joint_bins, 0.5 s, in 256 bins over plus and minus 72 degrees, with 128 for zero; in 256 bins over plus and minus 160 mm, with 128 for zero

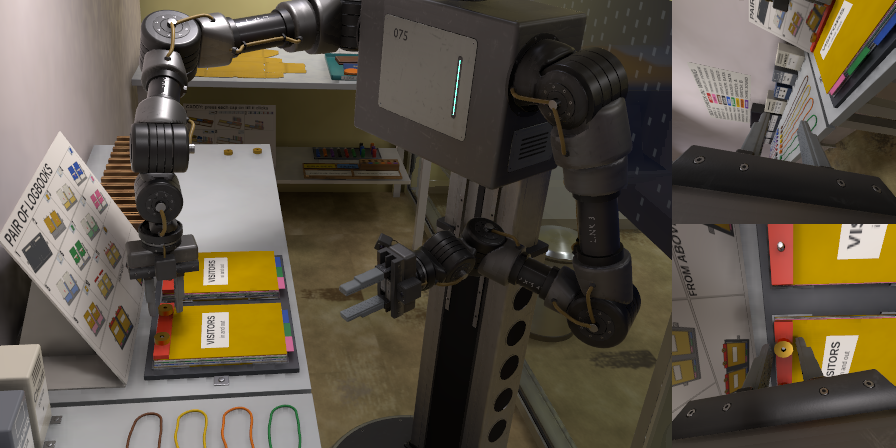R joints 89 11 -116 77 -64 4 86, 568 -127 904, 0 0 -100, -95 32 0, 33. L joints -12 17 -71 128 69 -7 -109, 366 113 969, 99 -6 -10, -10 1 -100, 40. Torso joints 825. Base. Camera 1024 861 1616, -57 -68 -46, -78 62 5

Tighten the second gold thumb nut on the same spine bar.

137 123 108 132 145 138 32 77 128 128 128 128 128 128 128 92 128 128 128 128
